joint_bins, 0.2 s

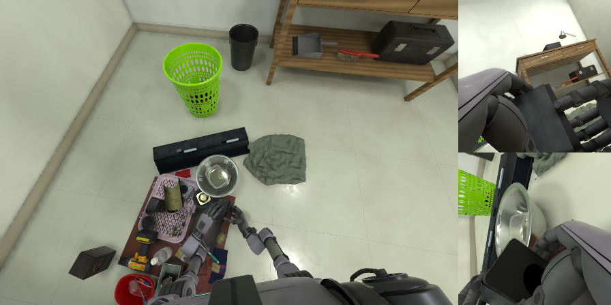R joints -19 -5 47 137 -44 -39, 216 1 155, 48 87 4, 69 -35 -64, 72, tips 14 4 124, 24 90 125, 5 91 125, -15 91 122, -36 84 109. L joints -14 -5 29 -48 76 23, 221 46 171, 45 -67 -59, -57 29 -77, 91, tips 9 7 123, 25 -101 125, 5 -97 125, -15 -95 122, -36 -86 110. Torso joints 17. Base. Head -9 69. Camera 215 -8 1104, 36 -5 -93, -15 -99 0

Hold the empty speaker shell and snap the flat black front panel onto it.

128 128 128 128 128 128 151 127 120 131 129 133 129 128 131 129 128 130 128 128 128 128 128 128 128 128 128 128 199 128 128 128 128 128 128 128 128 128 128 128 128 128 128 128 128 128 128 128 128 128
